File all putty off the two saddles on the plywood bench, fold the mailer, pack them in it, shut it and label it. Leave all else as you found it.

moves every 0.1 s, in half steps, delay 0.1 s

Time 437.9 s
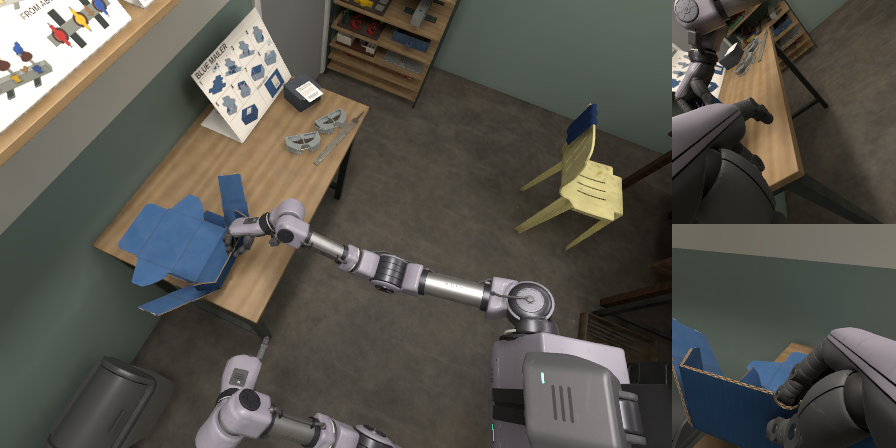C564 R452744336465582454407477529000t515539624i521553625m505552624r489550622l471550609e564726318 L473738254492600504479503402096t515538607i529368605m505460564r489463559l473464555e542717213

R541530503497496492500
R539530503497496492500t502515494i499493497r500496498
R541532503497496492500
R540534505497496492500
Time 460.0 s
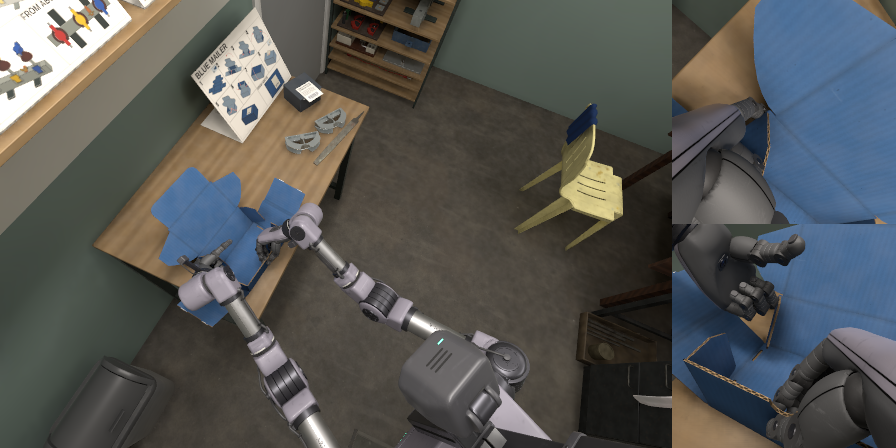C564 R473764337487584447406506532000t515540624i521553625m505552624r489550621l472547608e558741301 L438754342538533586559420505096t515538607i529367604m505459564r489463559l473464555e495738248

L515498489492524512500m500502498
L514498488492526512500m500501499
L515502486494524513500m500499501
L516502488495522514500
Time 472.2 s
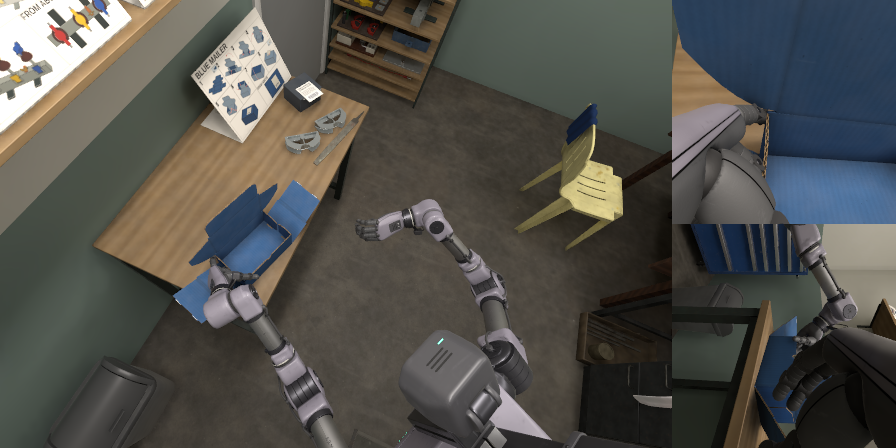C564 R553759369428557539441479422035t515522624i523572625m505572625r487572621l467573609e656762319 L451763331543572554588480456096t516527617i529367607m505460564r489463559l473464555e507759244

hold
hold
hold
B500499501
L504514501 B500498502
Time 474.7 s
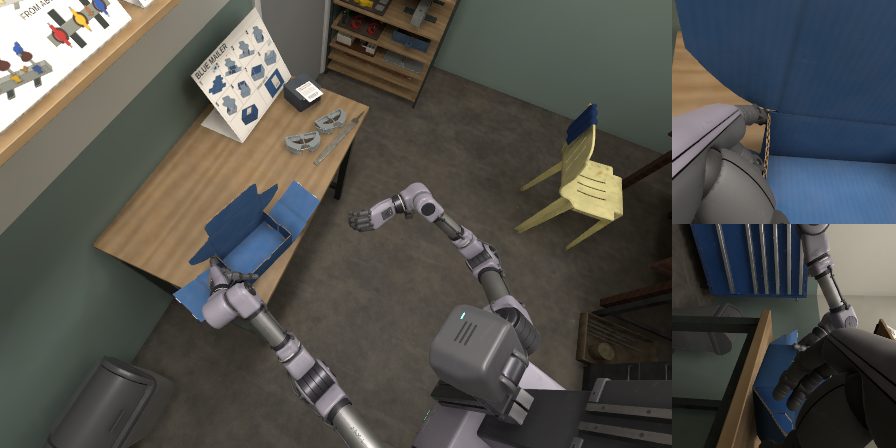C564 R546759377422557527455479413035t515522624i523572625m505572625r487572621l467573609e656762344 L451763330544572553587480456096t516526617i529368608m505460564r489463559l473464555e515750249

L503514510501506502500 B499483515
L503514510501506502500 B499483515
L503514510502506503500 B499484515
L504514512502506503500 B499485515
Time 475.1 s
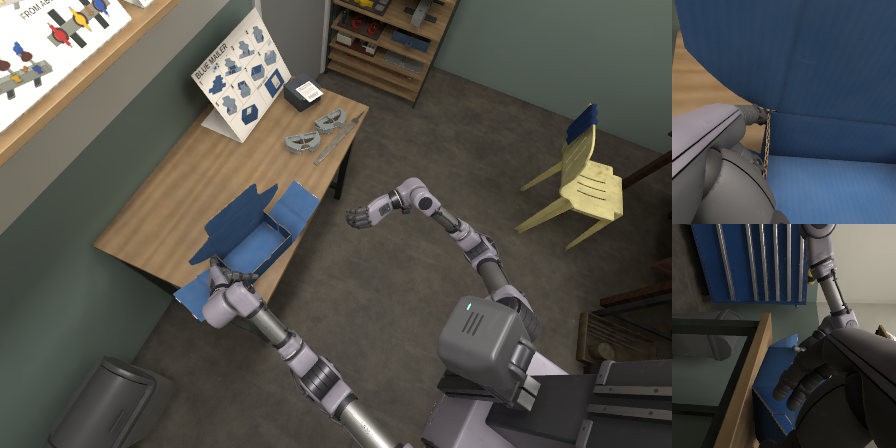C564 R544759379421557523459479411035t515522624i523572625m505572625r487572621l467573609e656762351 L451763331544572554587480456096t516526617i529368608m505460564r489463559l473464555e518746251

L503514510501506502500 B499484515
L504514509501506502500 B499484514
L504514509501506502500 B499485514
L504514509501504502500 B499486513
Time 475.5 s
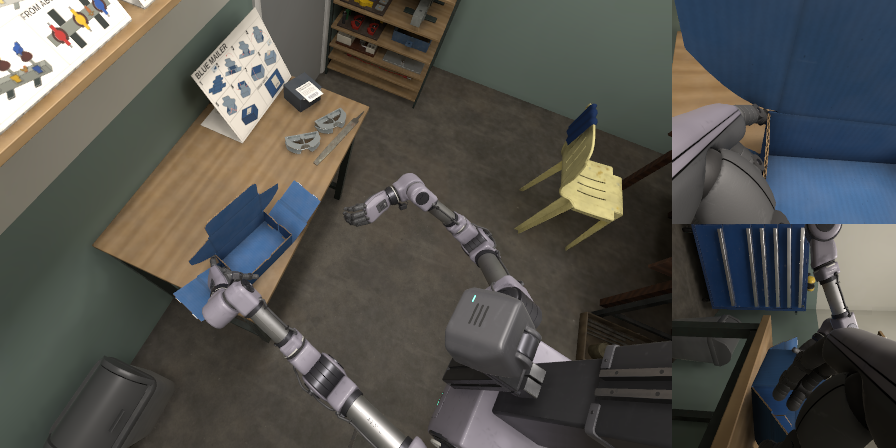C564 R542759381420557520463479409035t515522624i523572625m505572625r487572621l467573609e655762359 L451763331544572553587480456096t516526617i529368608m505460564r489463559l473464555e520743252

L503514508501504502500 B499487512
L503514508501504502500 B500487512
L503514508501504502500 B500488511
L502514508501504502500i499505504 B499489510
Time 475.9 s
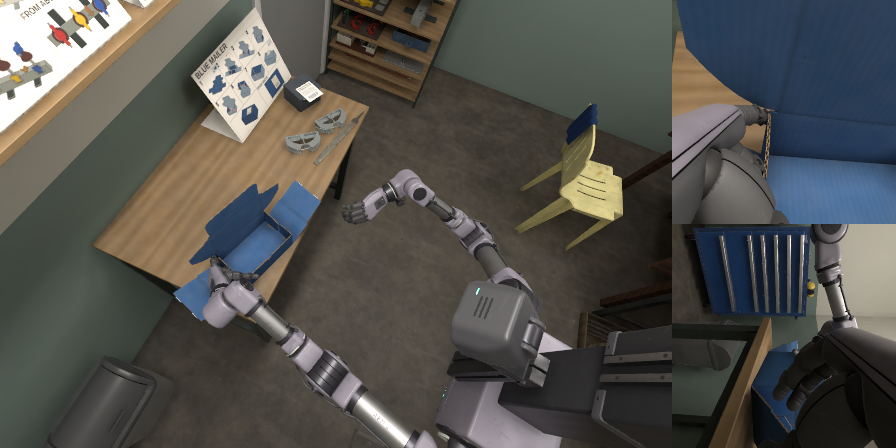C564 R540759383419557517466479408035t515522624i523572625m505572625r487572621l467573609e654762365 L451763331544572553587479456096t516526617i529368608m505460564r489463559l473464555e522739254

L504514507502504503500 B499491509
L503514505 B499491509
L503514505501502502500i499505504 B499492508
L503514505 B500493506
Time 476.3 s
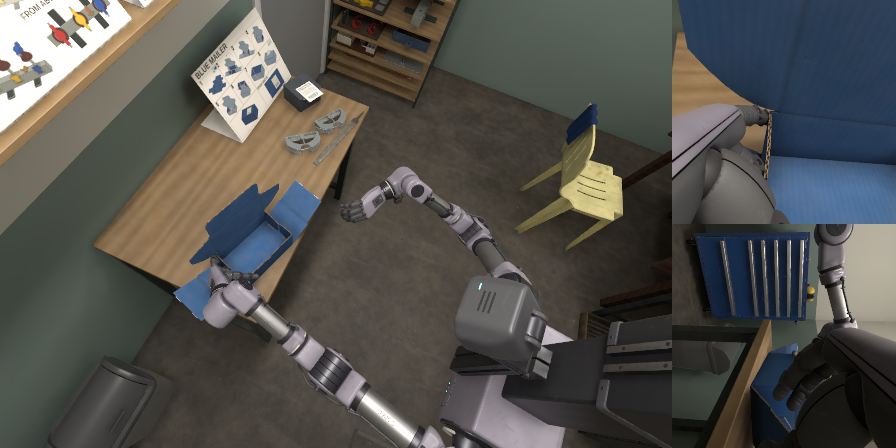C564 R538759384419557514469479407035t515522624i523572625m505572625r487572621l467573609e653762369 L451763331543573553588480456096t516526617i529368609m505460564r489463559l473464555e523735255

L504514502501502502500 B500494505
L504514503 B500495505
B500496504
hold
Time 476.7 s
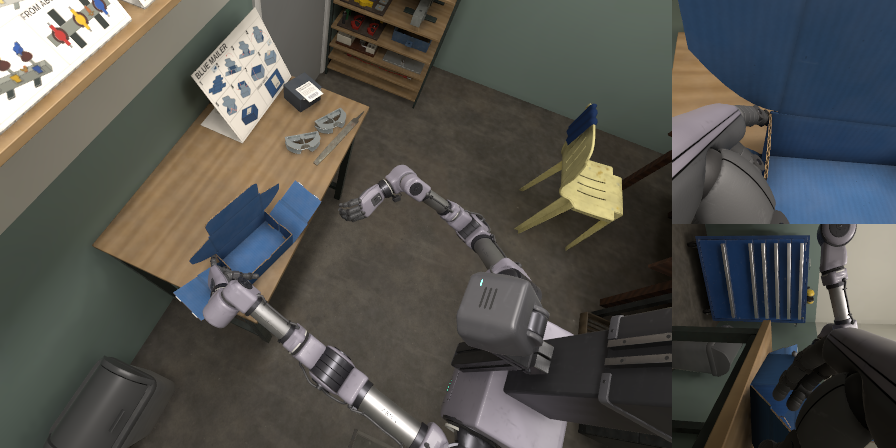C564 R538759385419557513471479407035t515522624i523572625m505572625r487572621l467573609e652762372 L451763331543573553588480456096t516526617i529368609m505460564r489463559l473464555e524733256

L503514501
hold
hold
hold
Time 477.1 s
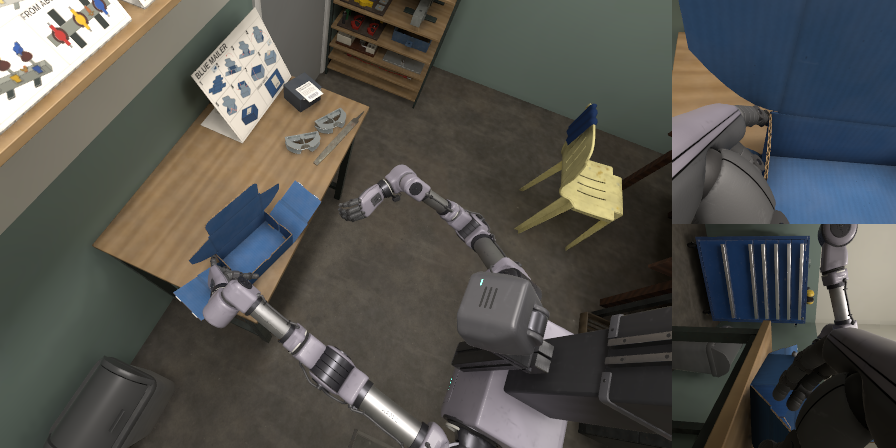C564 R538759385419557513471479407035t515522624i523572625m505572625r487572621l467573609e652762373 L451763331543573553588480456096t516526617i529369609m505460564r489463559l473464555e524732256

L503506501500500500500
L502508499
L502512499
hold
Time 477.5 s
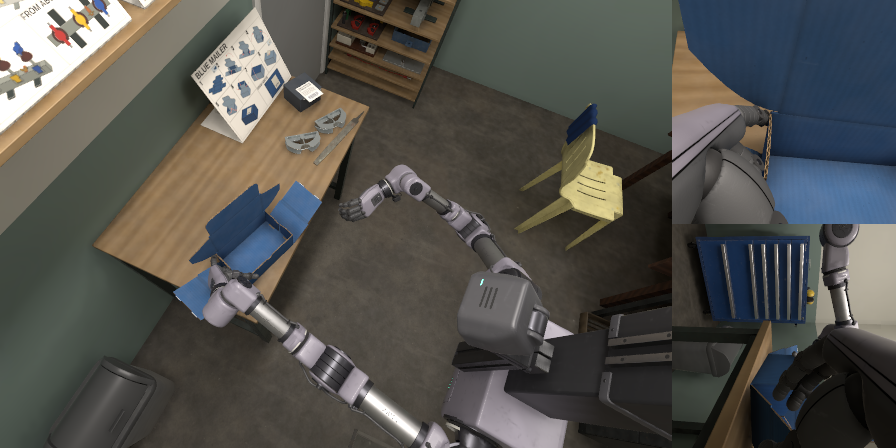C564 R538759385419557513471479407035t515522624i523572625m505572625r487572621l467573609e652762373 L451763331544573553587479456096t514525617i529369609m505460564r489463559l473464555e524731256

Li499505504
hold
Lt499500500i501495495
Lt500501500
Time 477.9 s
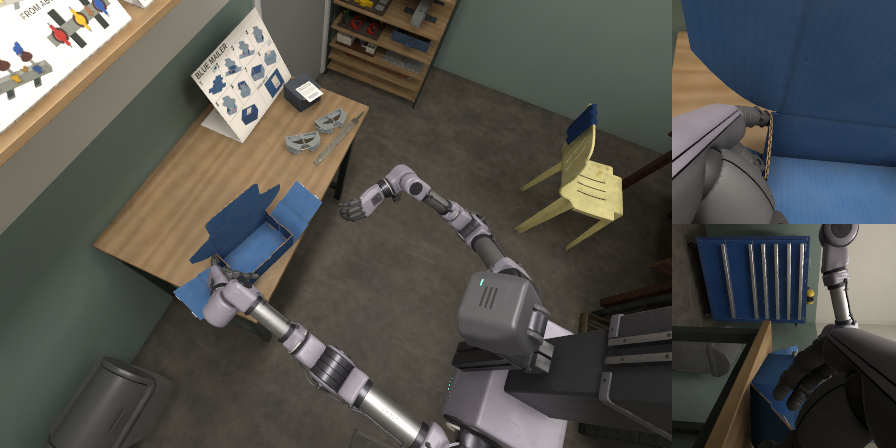C564 R538759385419557513471479407035t515522624i523572625m505572625r487572621l467573609e652762373 L451763331544573553588479456096t515525617i529369609m505460564r489463559l473464555e524732256

Li501495494
Lt499499500i501495494
Li501495493
L501508502i501493491
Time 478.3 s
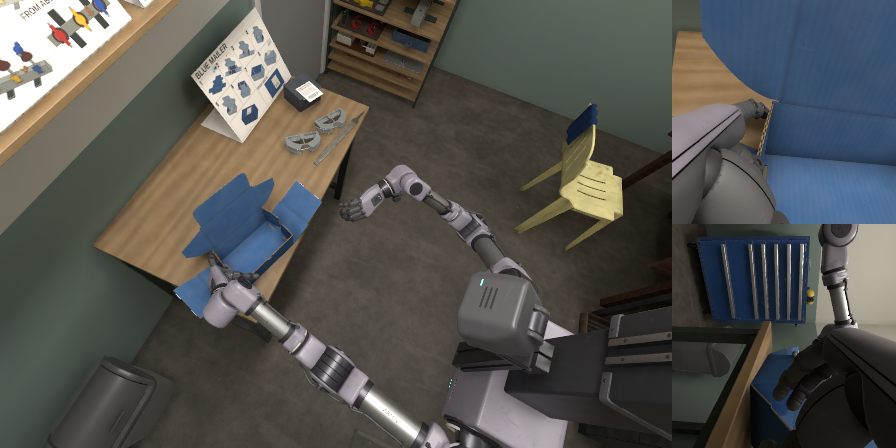C564 R538759385419557513471479407035t515522624i523572625m505572625r487572621l467573609e652762373 L451763331544573553587479456096t517528616i530360600m505460564r489463559l473464555e524732256

Li501494492
hold
Li499504506
hold
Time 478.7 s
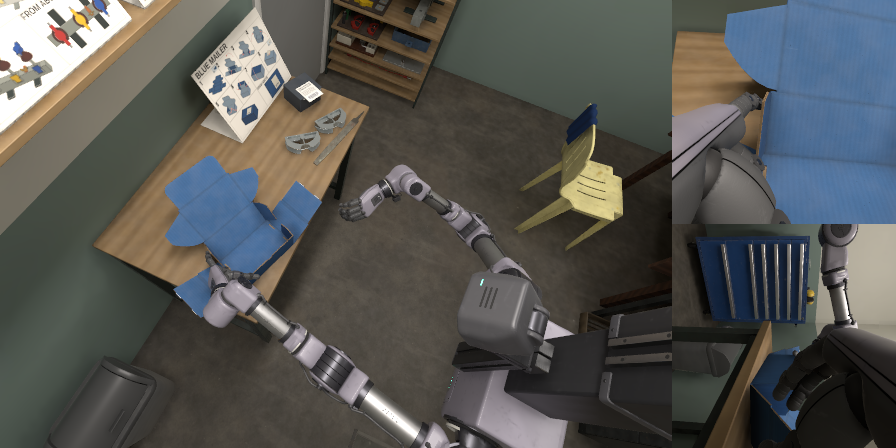C564 R538759385419557513471479407035t515522624i523572625m505572625r487572621l467573609e652762373 L451763331544573553587480456096t517529615i531353591m505460564r489463559l473464555e524732256

Li499506508
Li499507508
Li499507508
hold
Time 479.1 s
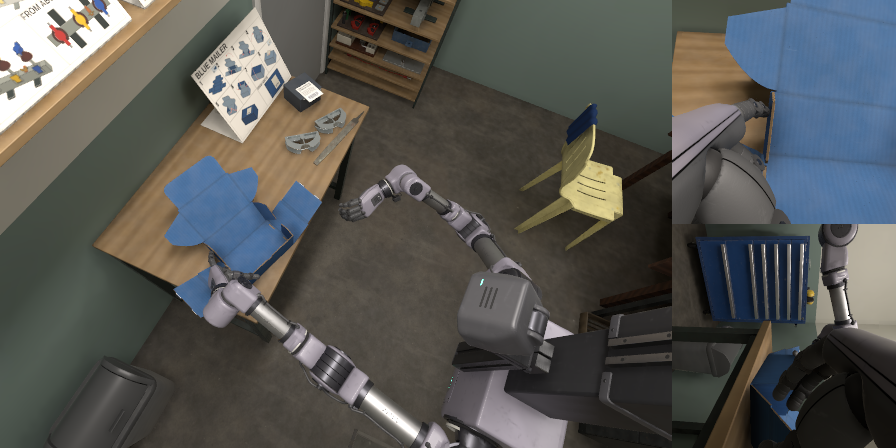C564 R538759385419557513471479407035t515522624i523572625m505572625r487572621l467573609e652762373 L451763331544573553587480456096t517529615i530361601m505460564r489463559l473464555e524732256

Li500501501
Li501496495
Li501495494
Rt500495501i501509500m500503500 Li501495493
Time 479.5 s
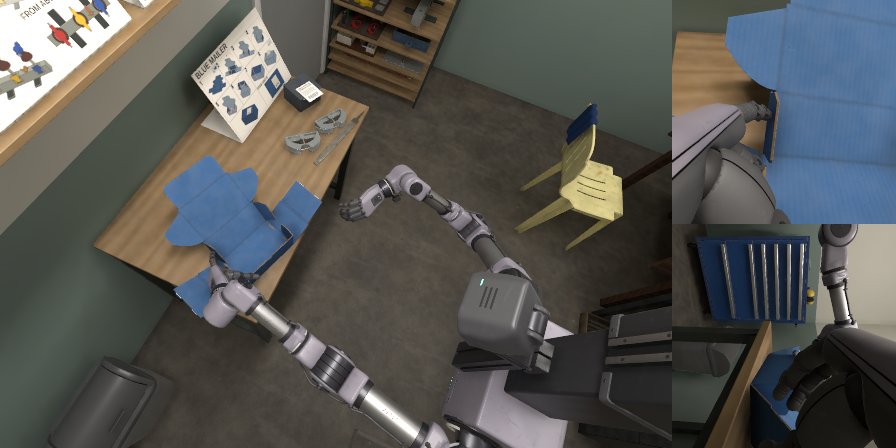C564 R538759385419557513471479407035t515522624i523572625m505572625r487572621l467573609e652762373 L451763331544573553587480456096t517529615i530361602m505460564r489463559l473464555e524732256

Rt499476501i503527497m500518499r499509501l499504500 Li500498498
Rt500457494i505545489m500536495r497529498l497515498
Rt501454486i505547481m500549485r495548488l492536488
Rt501464483i503531485m500542482r496544484l491540480 Li500501501m500501500
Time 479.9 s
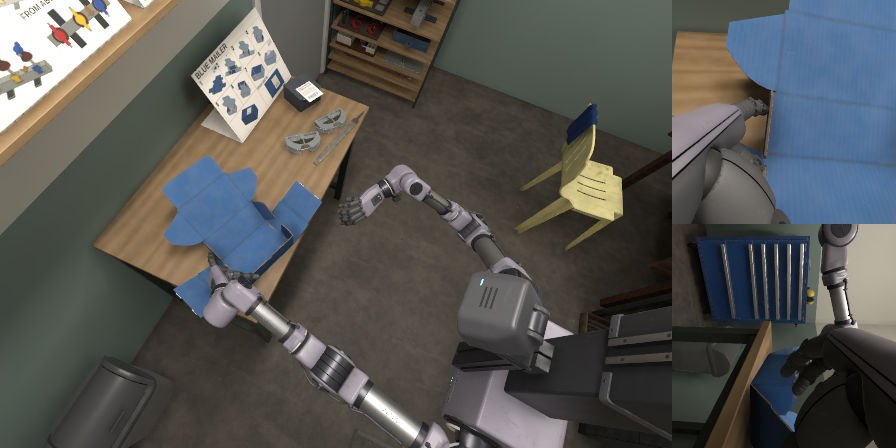C564 R538759385419557513471479407096t514490623i526608619m505599623r485592622l464583609e652762373 L451763331544573553587480456096t517529615i530358598m505460564r489463559l473464555e524732256

Rt501481487i502517489r497532482l493533477 Li500501501
Rt500492492m500511492l496517484 Li500502502
Rl498508490 Lm500499500
Li500502502
